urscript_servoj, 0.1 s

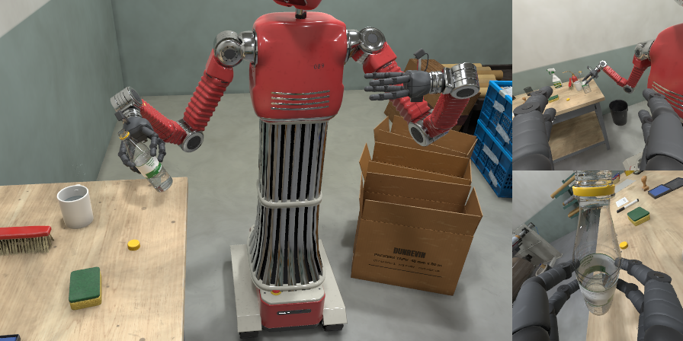R joints 2 23 53 120 -108 87 -96, 433 -503 141, 87 28 -40, 8 -89 -46, 50, tips 18 -33 146, 18 33 146, -18 33 146, -18 -34 146. L joints 46 28 -6 105 -58 91 -140, 428 123 343, -22 -97 -12, -94 25 -22, 126, tips 18 74 147, 18 -74 147, -18 -74 147, -18 74 147. Torso joints 467. Camera 1549 -323 790, -84 10 -53, 11 99 1
servoj([0.0290, 0.4042, 0.9293, 2.0965, -1.8853, 1.5251, -1.6700]) # right
rq_move(154) # right
set_thumb([0.018, -0.033, 0.146]) # right
set_index([0.018, 0.033, 0.146]) # right
set_middle([-0.018, 0.033, 0.146]) # right
set_ring([-0.018, -0.034, 0.146]) # right
servoj([0.7994, 0.4868, -0.1009, 1.8305, -1.0053, 1.5937, -2.4453]) # left
rq_move(0) # left
set_thumb([0.018, 0.074, 0.147]) # left
set_index([0.018, -0.074, 0.147]) # left
set_middle([-0.018, -0.074, 0.147]) # left
set_ring([-0.018, 0.074, 0.147]) # left
set_torso([0.467])

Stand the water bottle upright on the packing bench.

servoj([-0.0282, 0.3825, 0.9553, 2.1796, -1.8507, 1.5342, -1.8021]) # right
rq_move(184) # right
set_thumb([0.018, -0.020, 0.143]) # right
set_index([0.018, 0.013, 0.142]) # right
set_middle([-0.018, 0.012, 0.141]) # right
set_ring([-0.018, -0.016, 0.142]) # right
servoj([0.7967, 0.4874, -0.0998, 1.8322, -1.0055, 1.5933, -2.4464]) # left
